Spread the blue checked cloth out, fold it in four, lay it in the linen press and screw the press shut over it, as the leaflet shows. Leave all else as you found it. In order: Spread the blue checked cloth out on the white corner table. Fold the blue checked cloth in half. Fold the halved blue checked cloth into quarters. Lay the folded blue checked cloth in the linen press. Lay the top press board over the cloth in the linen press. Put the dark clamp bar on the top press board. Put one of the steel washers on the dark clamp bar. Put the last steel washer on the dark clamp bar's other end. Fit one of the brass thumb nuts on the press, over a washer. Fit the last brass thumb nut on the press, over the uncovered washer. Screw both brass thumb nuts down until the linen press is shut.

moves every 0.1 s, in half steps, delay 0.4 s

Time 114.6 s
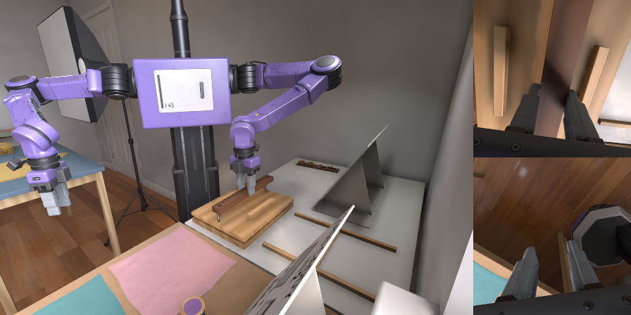C518 R370583395500600500485500599040e319501456 L505592429503600497576496436033e574496450

L500502500
L500506500
L500510498
L502512499
L502512500
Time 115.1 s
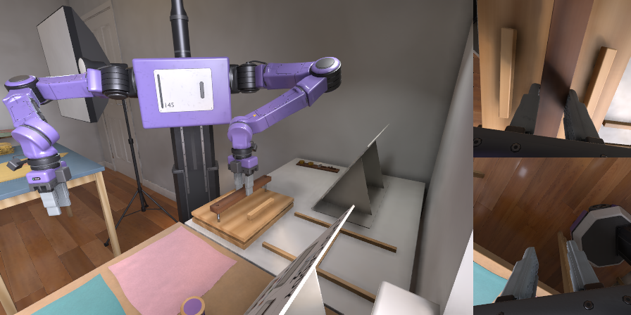C518 R370583395500600500485500599040e319501456 L504592430503600497576496436033e574497450

L500512500
L500510500
hold
hold
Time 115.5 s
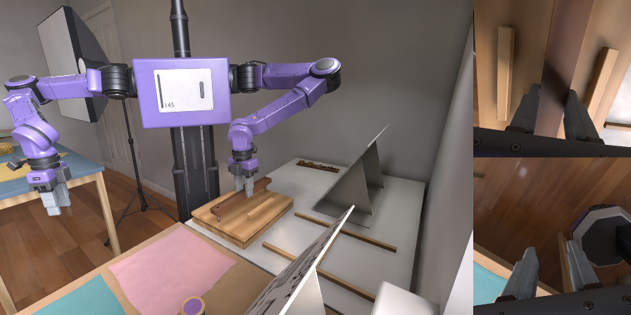C518 R370583395500600500485500599040e319501456 L505594430503600497576496436033e574498449

hold
L500512500
L500526500
L500532502
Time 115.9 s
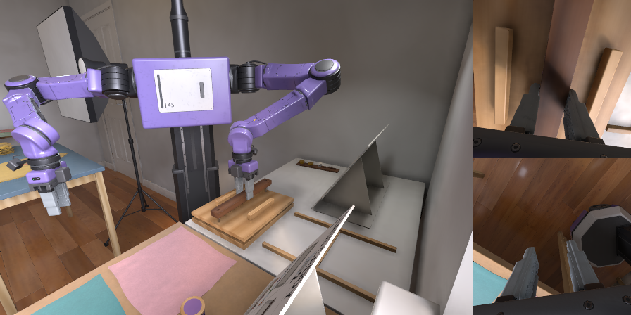C518 R370583395500600500485500599040e319501456 L505596430503600497576496436033e573498449

L500526502
L500518500
L500514500
hold
hold
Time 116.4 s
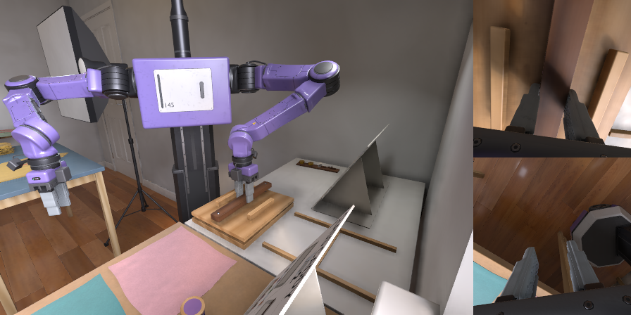C518 R370583395500600500485500599040e319501456 L505600430503600497576496436033e572501447

hold
L500502500502500500517
hold
hold
